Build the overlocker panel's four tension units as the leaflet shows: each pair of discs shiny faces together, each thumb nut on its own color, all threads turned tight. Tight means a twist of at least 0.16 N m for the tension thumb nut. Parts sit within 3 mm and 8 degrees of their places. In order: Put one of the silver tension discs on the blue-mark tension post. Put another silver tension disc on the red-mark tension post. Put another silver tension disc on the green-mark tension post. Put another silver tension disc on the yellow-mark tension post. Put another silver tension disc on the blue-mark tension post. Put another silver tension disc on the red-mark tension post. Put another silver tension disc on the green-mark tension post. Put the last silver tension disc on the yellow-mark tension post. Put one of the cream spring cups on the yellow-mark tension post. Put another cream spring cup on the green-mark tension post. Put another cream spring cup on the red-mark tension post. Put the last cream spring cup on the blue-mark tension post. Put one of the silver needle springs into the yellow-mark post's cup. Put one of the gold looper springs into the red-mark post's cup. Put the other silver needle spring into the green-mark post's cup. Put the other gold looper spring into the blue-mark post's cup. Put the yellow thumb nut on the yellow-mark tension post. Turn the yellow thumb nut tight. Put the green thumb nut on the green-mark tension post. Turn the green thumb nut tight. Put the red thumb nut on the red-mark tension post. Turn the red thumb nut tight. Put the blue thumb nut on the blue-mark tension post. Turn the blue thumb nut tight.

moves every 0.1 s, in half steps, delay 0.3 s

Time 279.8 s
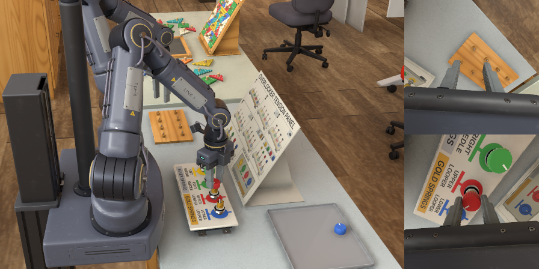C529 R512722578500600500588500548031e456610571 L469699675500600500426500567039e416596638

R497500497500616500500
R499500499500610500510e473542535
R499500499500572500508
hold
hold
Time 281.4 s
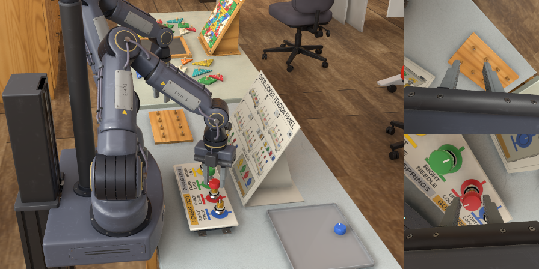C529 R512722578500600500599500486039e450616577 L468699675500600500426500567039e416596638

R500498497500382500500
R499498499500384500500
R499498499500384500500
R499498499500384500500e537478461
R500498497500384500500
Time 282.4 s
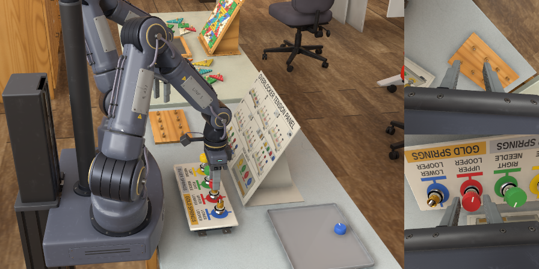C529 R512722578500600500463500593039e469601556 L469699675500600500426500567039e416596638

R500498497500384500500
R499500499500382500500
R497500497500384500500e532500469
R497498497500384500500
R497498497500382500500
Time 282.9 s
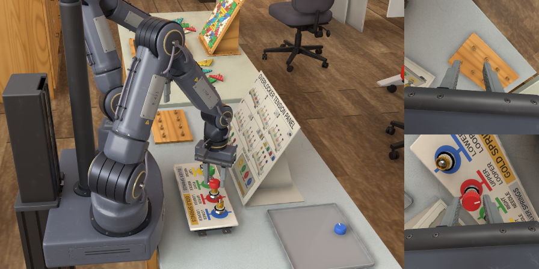C529 R512722578500600500400500507039e479600546 L469699675500600500426500567039e416596638

R500498497500384500500
R500500497500382500500
R499500499500382500500e532506472
R499500499500384500500
R499498499500382500500
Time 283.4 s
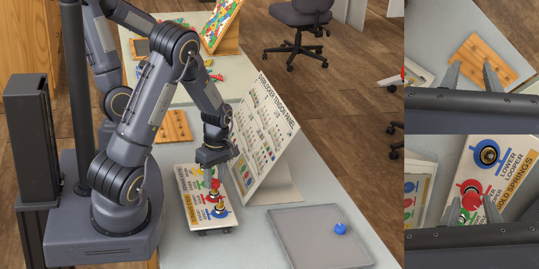C529 R512722578500600500443500417039e488601538 L469699675500600500426500567039e416596638

R500498497500386500500
R499498499500382500500
R497500497500382500500e529514472
R497500497501390501500
R497500497501430501500
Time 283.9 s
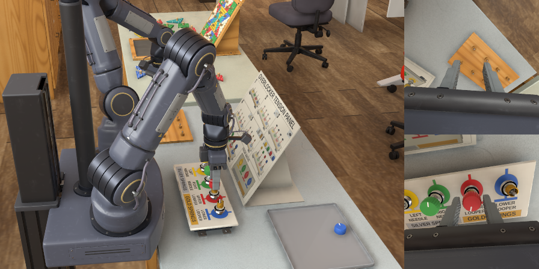C529 R513722578500600499532499405039e496603530 L469699675500600500426500567039e416596638

hold
hold
R499498499500502500482
hold
hold
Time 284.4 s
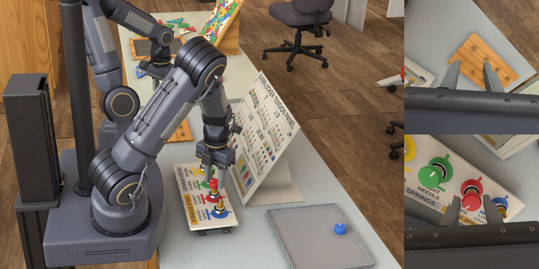C529 R512722578500600500576500435039e500606526 L469699675500600500426500567039e416596638

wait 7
R497500497
hold
hold
R496500499500544500500
R496500499500592500500
R496500499500616500500e464482532
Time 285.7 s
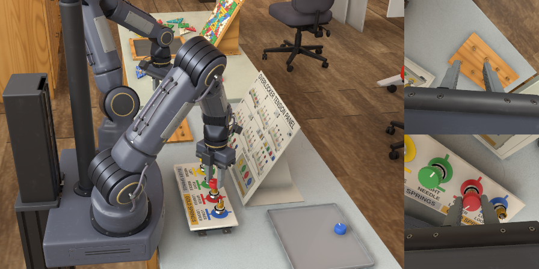C529 R513722578500600500575500434031e500606526 L469699675500600500426500567039e416596638

R496500499500620500500
R496500499500620500500
R496500499500618500500
R496500499500618500500
R496500499500618500500e463490536
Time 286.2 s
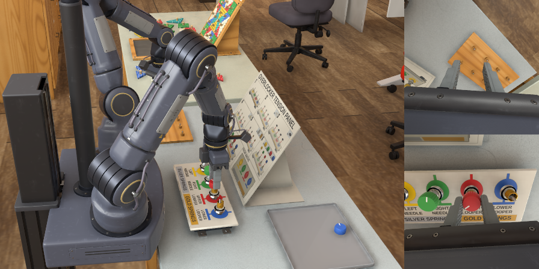C529 R513722578500600500504500400031e493602533 L469699675500600500426500567039e416596638

R496500499500620500500
R496500499500620500500
R496500499500620500500
R496500499500616500500
R496500499500618500500e462502541
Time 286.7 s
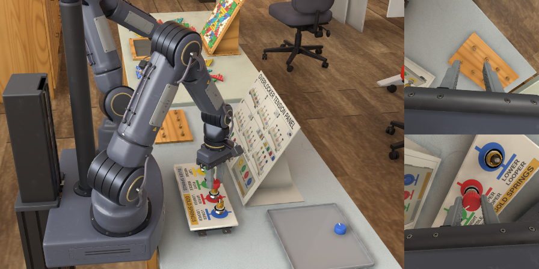C529 R513722578500600500416500446031e484600541 L469699675500600500426500567039e416596638

R496500499500620500500
R496500499500620500500
R496500499500618500500
R496500499500618500500e460510542
R496500499500620500500
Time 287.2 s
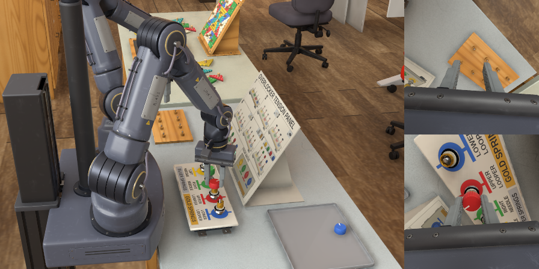C529 R512722578500600500410500544031e475600550 L469699675500600500426500567039e416596638

R496500499500616500500
R496500499500616500500e460518545
R496500499500616500500
R497500497500616500500
R497500497500620500500e459528546
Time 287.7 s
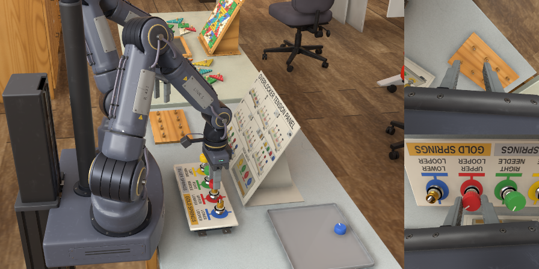C529 R512722578500600500493500600031e465603561 L469699675500600500426500567039e416596638

R497500497500618500500
R497500497500620500500
R497500497500616500500e462536544
R497500497500616500500
R497500497500620500500
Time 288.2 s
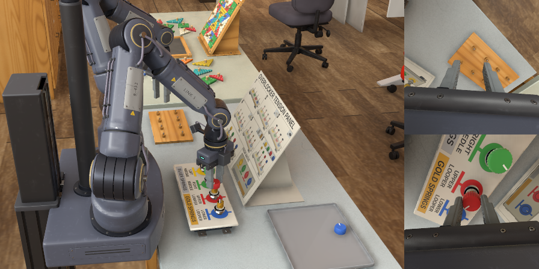C529 R512722578500600500582500557031e456610571 L469699675500600500426500567039e416596638

R497500497500620500500e466544539
R497500497500610500510
R497500497500572500508
R497500497500530500500
hold
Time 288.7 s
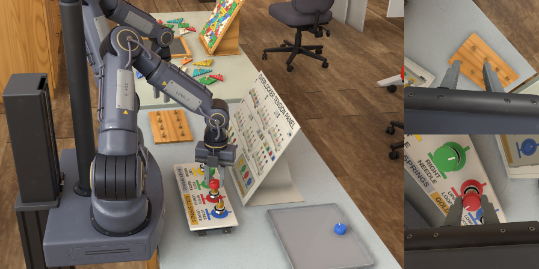C529 R513722578500600500587500451031e447620581 L469699675500600500426500567039e416596638

hold
hold
hold
hold
hold
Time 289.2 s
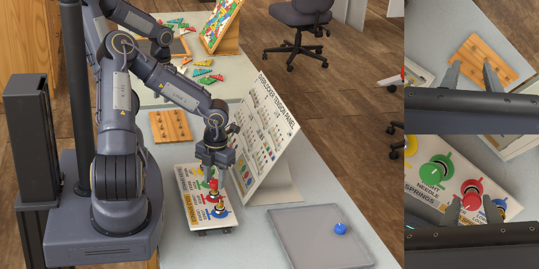C529 R512722578500600500580500440039e447621582 L468699675500600500426500567039e416596638

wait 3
R500500497500456500500
R500500497500412500500e521472478
R501498499500388500500
R499498499500386500500
R499498499500388500500
R499500499500388500500e532468464
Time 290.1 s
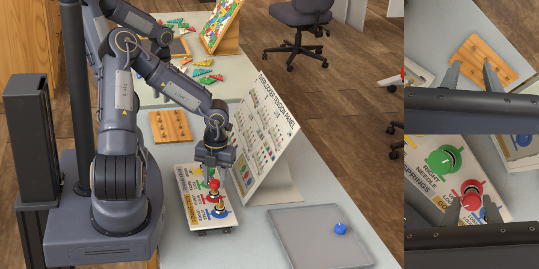C529 R512722578500600500599500486039e450616578 L468699675500600500426500567039e416596638

R499500499500388500500
R499500499500384500500
R500498497501388501500e536474459
R500498497501386501500
R499498499500386500500
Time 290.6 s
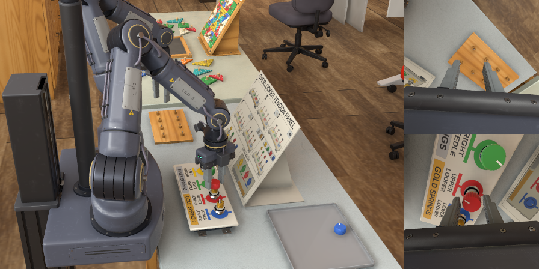C529 R512722578500600500566500575039e459608568 L468699675500600500426500567039e416596638

R499498499500388500500
R497500497500388500500
R500500497500386500500e536486465
R500500497500386500500
R499498499500388500500
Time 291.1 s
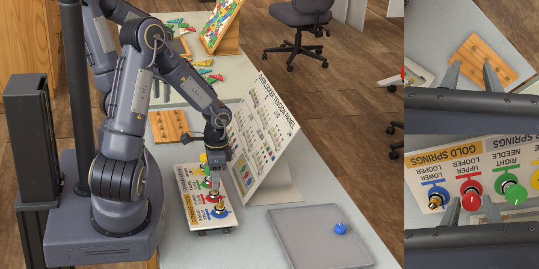C529 R512722578500600500462500593039e468602557 L469699675500600500426500567039e416596638

R499498499500386500500
R497498497500388500500
R500500497500388500500e533498468
R500500497501386501500
R499500499501390501500
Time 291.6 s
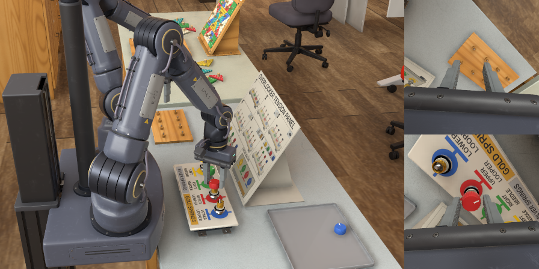C529 R512722578500600499401500517039e478600548 L469699675500600500426500567039e416596638

R497498497500386500500
R497498497500386500500e527502471
R499498499500386500500
R500500497500388500500
R500500497501388499500
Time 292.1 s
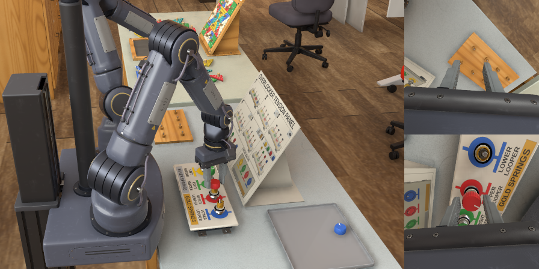C529 R512722578500600499425499434039e486601539 L469699675500600500426500567039e416596638

R497500497500388500500
R499498499500396500500e526510475
R499498499500430500500
hold
hold
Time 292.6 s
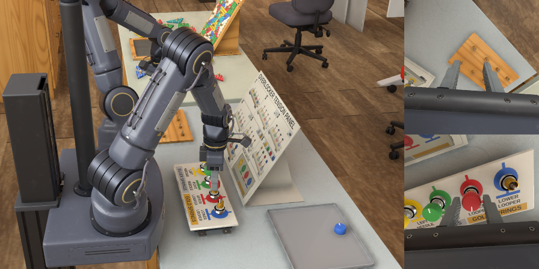C529 R512722578500600499514499401039e494603532 L469699675500600500426500567039e416596638

R499500499501502501482
hold
hold
hold
hold
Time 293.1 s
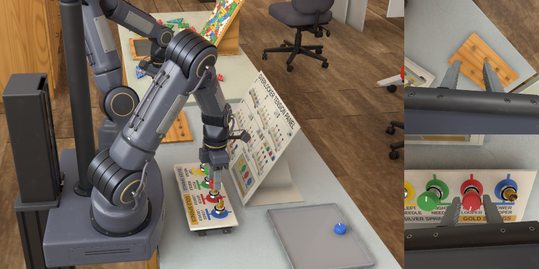C529 R512722578500600500526500403032e495603531 L469699675500600500426500567039e416596638

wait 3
R499498499500544500500
R499498499500590500500
R499498499500612500500
R499498499500614500500e463488534
R499498499499612499500
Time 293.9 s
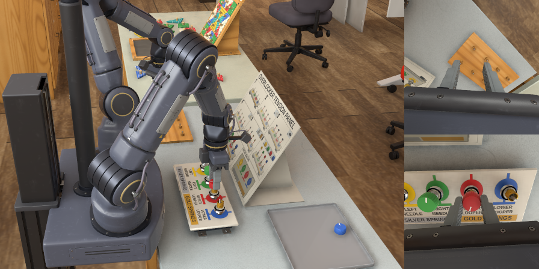C529 R512722578500600500507500400031e493602533 L469699675500600500426500567039e416596638

R499498499499614499500
R497498497500616500500
R497498497500614500500
R497498497500612500500
R497498497500612500500e463500539
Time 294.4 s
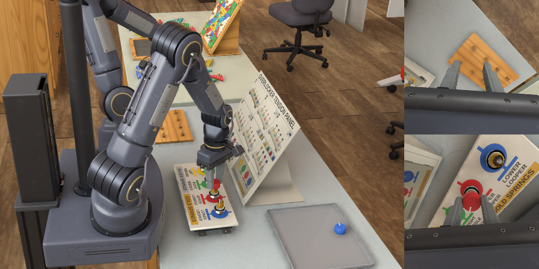C529 R512722578500600500419500441031e485600541 L469699675500600500426500567039e416596638

R497498497500614500500
R497498497500614500500
R497498497500614500500
R497498497500614500500
R497498497500614500500e462512541
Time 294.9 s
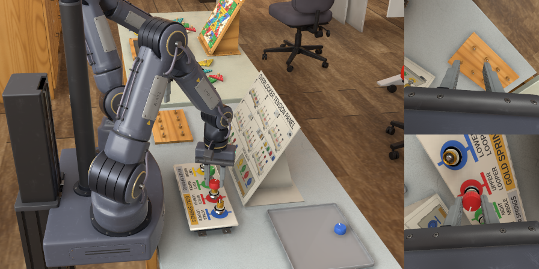C529 R512722578500600500407500537031e476600550 L469699675500600500426500567039e416596638

R497498497500614500500
R497498497500612500500
R497498497500612500500
R497498497500612500500e462522544
R497498497500614500500
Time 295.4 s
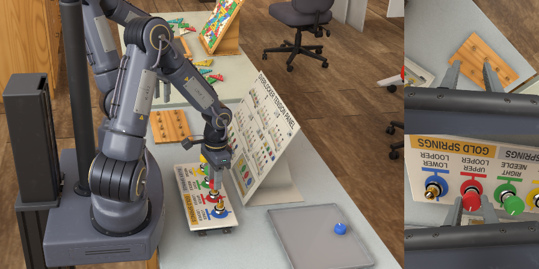C529 R513722578500600500492500600031e466603560 L469699675500600500426500567039e416596638

R497498497500614500500
R497498497500614500500e463532542
R497498497500614500500
R499498499500610500500
R499498499500590500500
